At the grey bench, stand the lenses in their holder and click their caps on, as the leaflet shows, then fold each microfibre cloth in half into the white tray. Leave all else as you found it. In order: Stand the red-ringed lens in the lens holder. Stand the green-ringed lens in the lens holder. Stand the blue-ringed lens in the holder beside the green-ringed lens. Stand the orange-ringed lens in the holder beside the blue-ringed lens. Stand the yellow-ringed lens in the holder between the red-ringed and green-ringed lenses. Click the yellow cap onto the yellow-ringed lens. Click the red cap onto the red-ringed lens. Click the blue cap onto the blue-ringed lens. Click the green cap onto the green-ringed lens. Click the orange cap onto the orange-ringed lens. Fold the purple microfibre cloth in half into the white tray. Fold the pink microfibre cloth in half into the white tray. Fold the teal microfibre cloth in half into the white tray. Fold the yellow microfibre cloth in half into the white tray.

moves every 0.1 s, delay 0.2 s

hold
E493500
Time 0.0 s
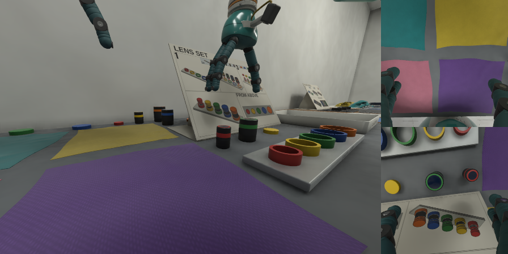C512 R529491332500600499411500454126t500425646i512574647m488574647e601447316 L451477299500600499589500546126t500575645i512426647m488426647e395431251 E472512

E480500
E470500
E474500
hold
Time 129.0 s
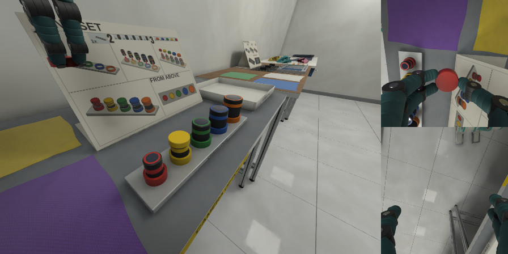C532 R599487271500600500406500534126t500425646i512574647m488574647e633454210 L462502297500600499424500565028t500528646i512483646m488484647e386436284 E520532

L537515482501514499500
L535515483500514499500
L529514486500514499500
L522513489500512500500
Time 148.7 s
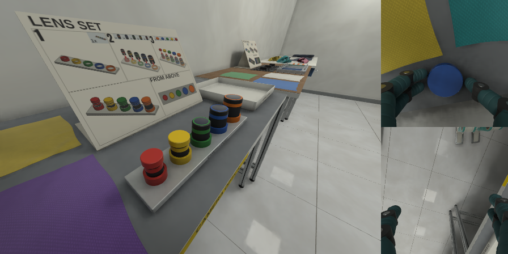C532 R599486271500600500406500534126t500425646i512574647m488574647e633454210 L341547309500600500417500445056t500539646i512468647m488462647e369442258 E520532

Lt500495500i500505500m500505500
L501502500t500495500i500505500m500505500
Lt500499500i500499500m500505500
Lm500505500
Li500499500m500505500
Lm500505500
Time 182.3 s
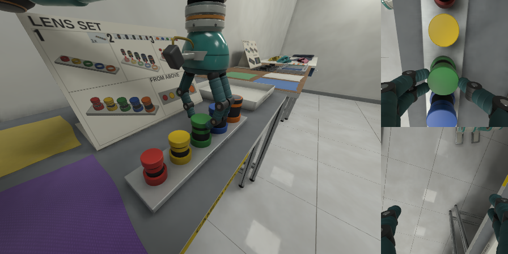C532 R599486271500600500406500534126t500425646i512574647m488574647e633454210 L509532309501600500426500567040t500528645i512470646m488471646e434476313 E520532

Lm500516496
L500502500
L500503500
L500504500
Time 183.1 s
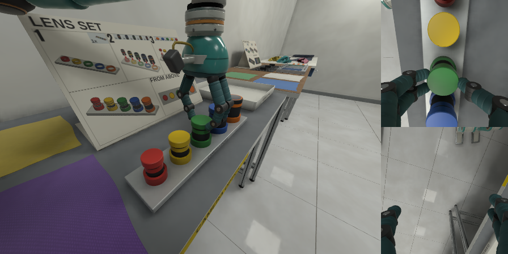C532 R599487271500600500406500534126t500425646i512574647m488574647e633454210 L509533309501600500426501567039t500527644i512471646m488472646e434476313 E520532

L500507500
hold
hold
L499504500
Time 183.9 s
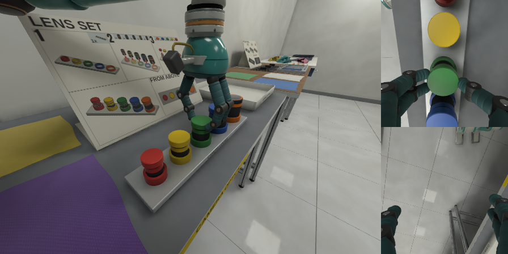C532 R599487271500600500406500534126t500425646i512574647m488574647e633454210 L509533309501600500426501567039t500527644i512471646m488472646e433476313 E520532

L500497500
L500496500
L500495500
hold
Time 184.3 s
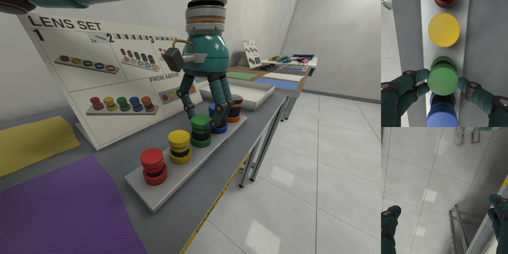C532 R599486271500600500406500534126t500425646i512574647m488574647e633454210 L509532309500600500426500567039t500527644i512471646m488471646e434476313 E520532

hold
hold
L500501501
L500502501
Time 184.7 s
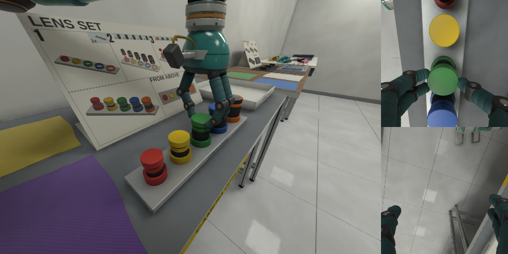C532 R599486271500600500406500534126t500425646i512574647m488574647e633454210 L509531309500600500426500567039t500527644i512471646m488471646e434475313 E520532

L499503500
L499503500
L500502500
L500501500
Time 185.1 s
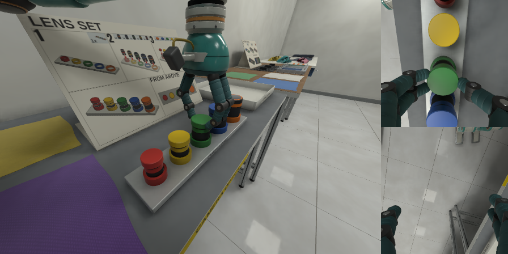C532 R599486271500600500406500534126t500425646i512574647m488574647e633454210 L509532309500600500426500567039t500527644i512471646m488471646e434476313 E520532

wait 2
Lt500485495i500513497m500513497
Lt500495499i500504499m500504499
L500499500t500501500i500499500m500499500
Lt500502500i500498500m500498500
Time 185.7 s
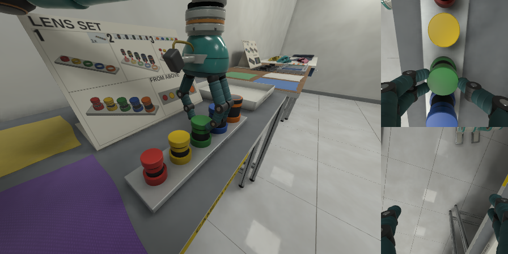C532 R599486271500600500406500534126t500425646i512574647m488574647e633454210 L509533309500600500426500567039t500527644i512471646m488471646e434476313 E520532

Lt500503500i500497500m500497500
Lt500503500i500496500m500496500
Lt500509500i500492500m500492500
L500500500i500494500m500494500
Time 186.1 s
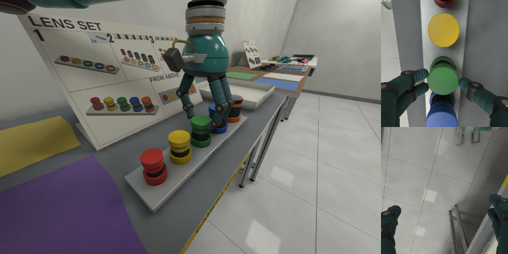C532 R599486271500600500406500534126t500425646i512574647m488574647e633454210 L509532309500600500426500567046t500531645i512467646m488468646e434476313 E520532

hold
Lm500498500
Lt500502501
hold
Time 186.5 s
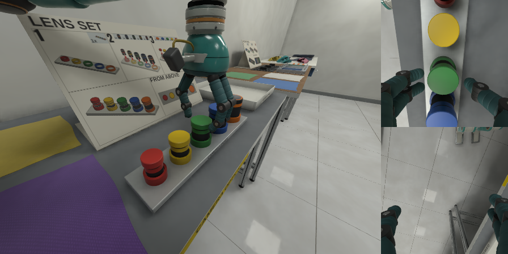C532 R599486271500600500406500534126t500425646i512574647m488574647e633454210 L509532309500600500426500567061t500540646i512462646m488462646e434476313 E520532

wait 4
L500493500t500508500i500491500m500491500
L500485500t500514500i500486500m500486500
L500480500
L499479500
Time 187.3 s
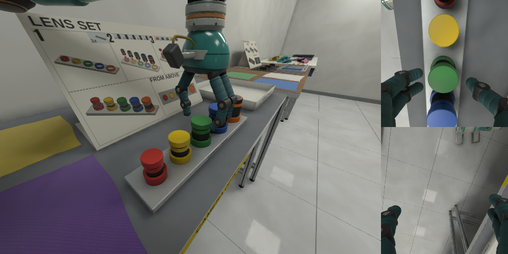C532 R599486271500600500406500534126t500425646i512574647m488574647e633454210 L509530309500600500426500567069t500543646i512458646m488458647e434475313 E520532

L498478500i500497500
L496478500
L491480498
L485481497500499500500
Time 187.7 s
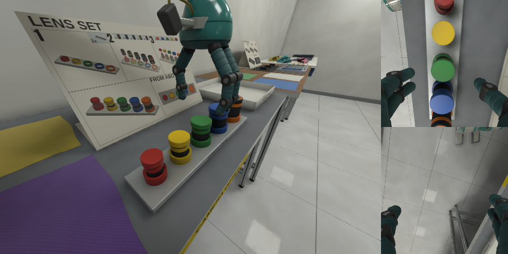C532 R599486271500600500406500534126t500425646i512574647m488574647e633454210 L508521309500600500426500567088t500553646i512448646m488448647e434471314 E520532

L476483497500498500500
L469484495499497500500
L462485494499497501500
L459486494500497501500
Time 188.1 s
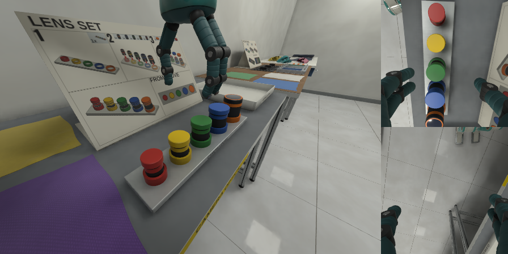C532 R599486271500600500406500534126t500425646i512574647m488574647e633454210 L498512308501600500424501565089t500554646i512448646m488448646e424465312 E520532

L458487494500497500500e458484483
L459487494500497500500e458482480
L458486494500496500500
L458487493499496501500
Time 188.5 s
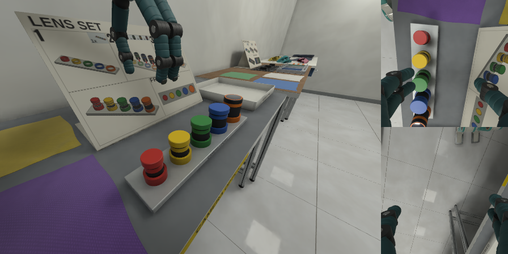C532 R599486271500600500406500534126t500425646i512574647m488574647e633454210 L480505305501600500421500562089t500554646i512448646m488448646e405458305 E520532

L458487494499497501500
L458488495499497500500
L457490495500496500500
L457494496500496501500
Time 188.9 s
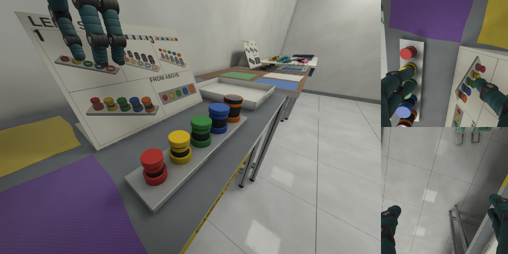C532 R599487271500600500406500534126t500425646i512574647m488574647e633454210 L461500303501600500418501557089t500554646i512448646m488448646e387449290 E520532

L456497497500496501500
L456499498499495500500
L456499499500495500500
L456499499500495501500
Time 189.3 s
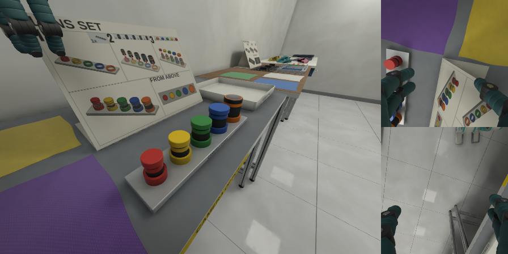C532 R599486271500600500406500534126t500425646i512574647m488574647e633454210 L444498301500600500415500552089t500554646i512448646m488448646e377440274 E520532

L456500498500495501500e497478453
L455500499500495500500e499483457
L455500500500495500500
L456500500500495500500
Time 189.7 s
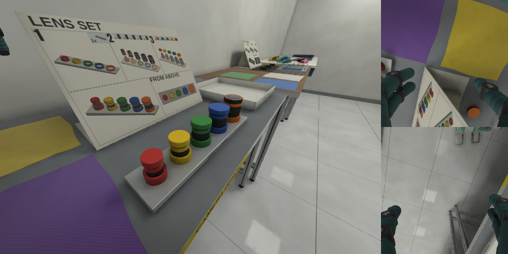C532 R599487271500600500406500534126t500425646i512574647m488574647e633454210 L424498301500600500411500546089t500554646i512448646m488448646e373427250 E520532

L457502505500495500500
L459504513500496501500
L464506522500497501500
L469508529500497500500e496510518
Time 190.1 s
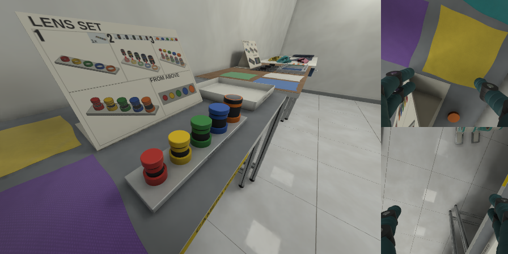C532 R599486271500600500406500534126t500425646i512574647m488574647e633454210 L403499303501600500408501538089t500554646i512448646m488448646e374421237 E520532

L472509533
L474509534500498501500
L475508532
L478508529501498501500
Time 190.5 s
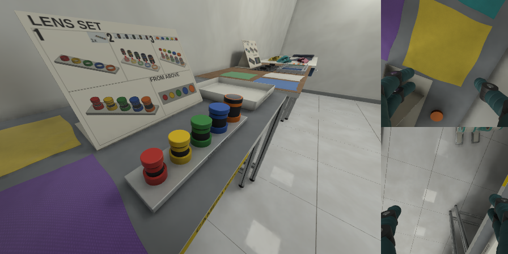C532 R599486271500600500406500534126t500425646i512574647m488574647e633453210 L390502317501600499406501535089t500554646i512448646m488448646e373426246 E520532

L483506523
L487505516
L493502509
hold
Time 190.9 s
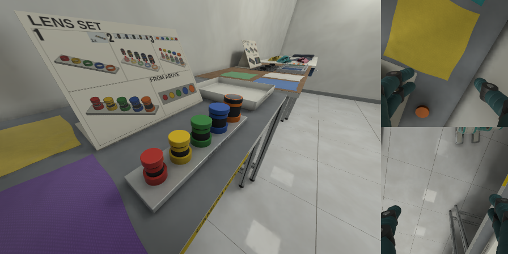C532 R599486271500600500406500534126t500425646i512574647m488574647e633453210 L382505327500600500406501533089t500554646i512448646m488448646e372430253 E520532

hold
hold
B501500500
B509497500
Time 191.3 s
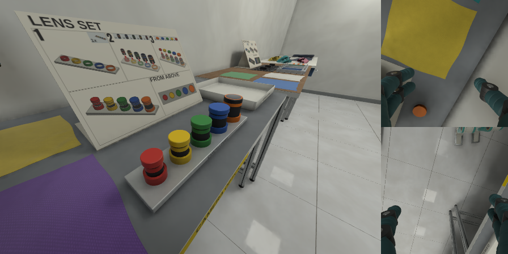C532 R599486271500600500406500534126t500425646i512574647m488574647e633453210 L381505328500600500406500533089t500554646i512448646m488448646e372431255 E520532

B523491500
B537486500
B543484500
B539485500
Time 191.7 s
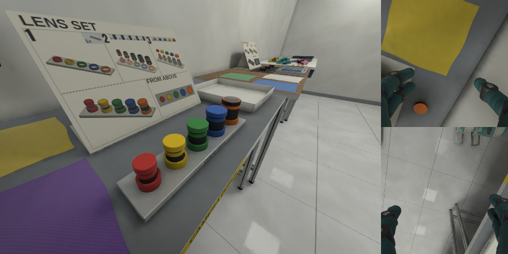C532 R597487276500600500406500534126t500425646i512574647m488574647e631455214 L380507334500600500406500533089t500554646i512448646m488448646e371432260 E520532

B528490500
B512496500
hold
hold
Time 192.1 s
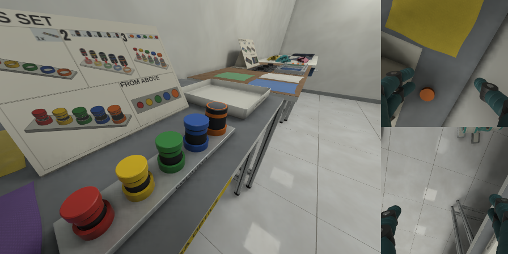C532 R594489273499600499406500534126t500425646i512574647m488574647e628456210 L377507329500600500406500533089t500554646i512448646m488448646e367433255 E520532

hold
hold
hold
hold
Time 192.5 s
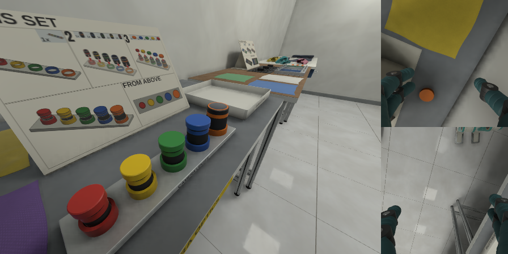C532 R594489272500600500406500534126t500425646i512574647m488574647e629456212 L377508329500600500406500533089t500554646i512448646m488448646e368433256 E520532

hold
hold
hold
L504502505
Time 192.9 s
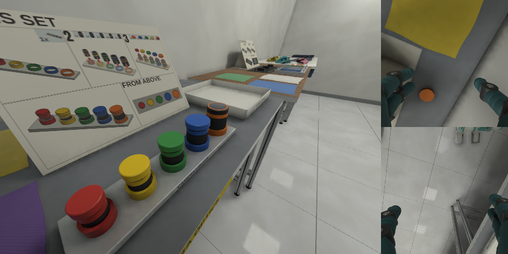C532 R594489272500600500406500534126t500425646i512574647m488574647e629456211 L376508329500600500406500533089t500554646i512448646m488448646e368433256 E520532

L509505511
L514508517
L517510521
L521512526
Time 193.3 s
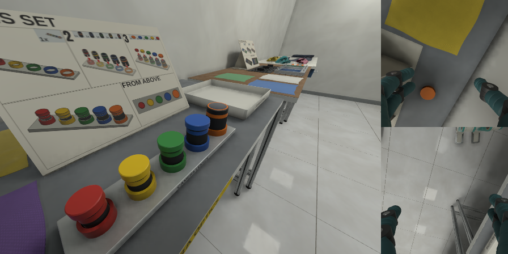C532 R594489272500600500406500534126t500425646i512574647m488574647e629456211 L380510333500600500406500533089t500554646i512448646m488448646e368436261 E520532

L524514529
L524515529500499500500
L524517529
L524520527
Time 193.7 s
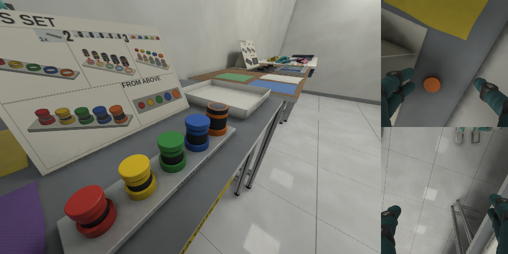C532 R594489272500600500406500534126t500425646i512574647m488574647e629456211 L389515344500600500406500533089t500554646i512448646m488448646e370443271 E520532

L523524524
L520523521
L518522518
L514518514
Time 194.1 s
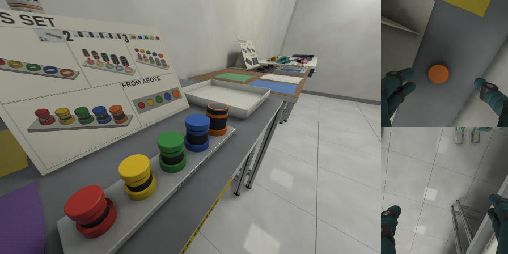C532 R594489272500600500406500534126t500425646i512574647m488574647e629456211 L399524355500600499405500532089t500554646i512448646m488448646e375453284 E520532

L510514510
L505507505
L501502502
hold
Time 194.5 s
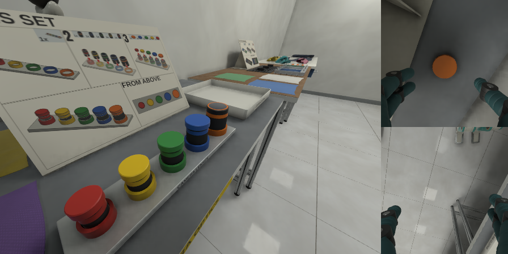C532 R594489272500600500406500534126t500425646i512574647m488574647e629456211 L405531361500600499405500532089t500554646i512448646m488448646e380460291 E520532

hold
L500505500
L500510500
L500512500
L501511500
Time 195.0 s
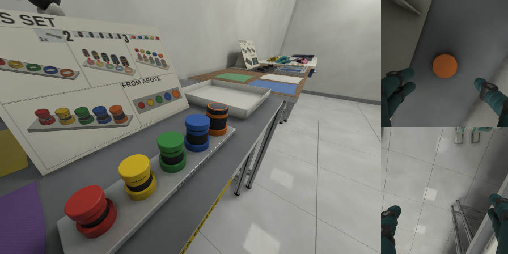C532 R594489272500600500406500534126t500425646i512574647m488574647e629456211 L404533361500600500405500532089t500554646i512448646m488448646e381462291 E520532

L501511501
L501512501e502501502
L500512500
L500511501
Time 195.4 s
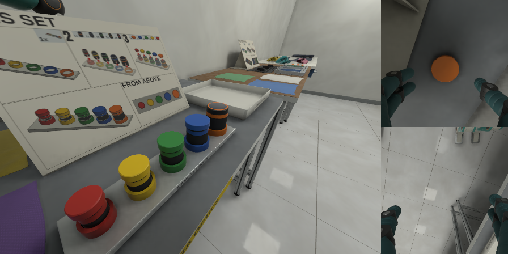C532 R594489272500600500406500534126t500425646i512574647m488574647e629456211 L405537361500600500405500533089t500554646i512448646m488448646e381463292 E520532

L500511501
L500512500
L501512500
L501511500
